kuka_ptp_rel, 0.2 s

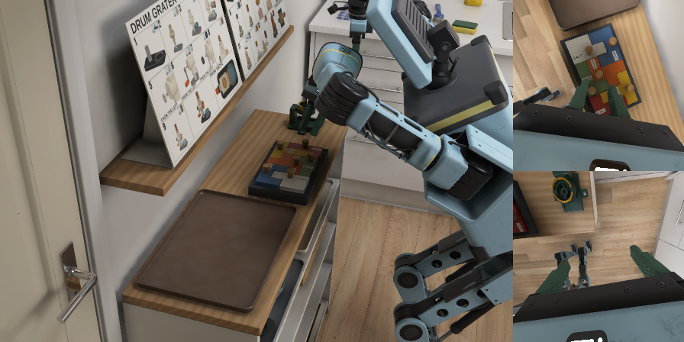R joints 164 70 -91 119 -57 115 -124, 358 -341 236, 0 0 -100, 0 -100 0, 110. L joints 150 2 -97 96 99 -103 138, 462 -2 146, 31 34 -89, 74 -67 0, 35. Torso joints 323. Base. Camera 340 1582 1010, 14 -83 -54, -98 -17 1

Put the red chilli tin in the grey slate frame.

R: PTP_REL {A1 0.00, A2 0.02, A3 0.00, A4 -0.04, A5 -0.02, A6 0.02, A7 -0.05}
L: PTP_REL {A1 1.69, A2 5.61, A3 0.31, A4 5.74, A5 1.10, A6 -0.31, A7 0.02}
